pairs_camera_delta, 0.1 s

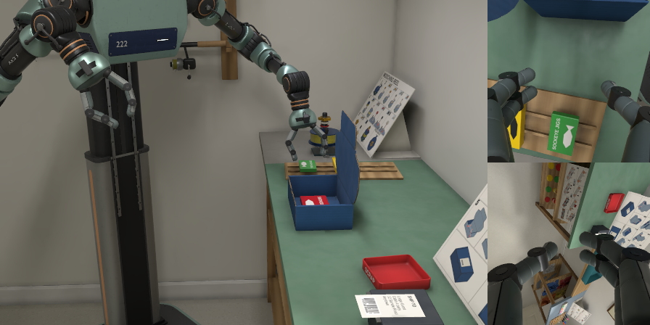R -264 -100 1201, 57 81 12, 80 -58 12, 25, tips 0 -22 146, 12 20 146, -12 20 146. L 213 -29 1835, 18 98 9, -98 19 0, 76, tips 0 47 146, 12 -46 147, -12 -46 147. Base. Camera 664, -2 -95 -31

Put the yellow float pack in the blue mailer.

R: position x=+0 y=+0 z=+0 grip=+1 thumb thumb_x=+0 thumb_y=+0 thumb_z=+0 index index_x=+0 index_y=+0 index_z=+0 middle middle_x=+0 middle_y=+0 middle_z=+0 | L: position x=+11 y=-11 z=+33 rotation rx=-1.4 ry=+0.5 rz=+0.0 grip=+1 index index_x=+0 index_y=-1 index_z=+0 middle middle_x=+0 middle_y=-1 middle_z=+0 | base forward=+0 left=+0 turn_left=+0.0
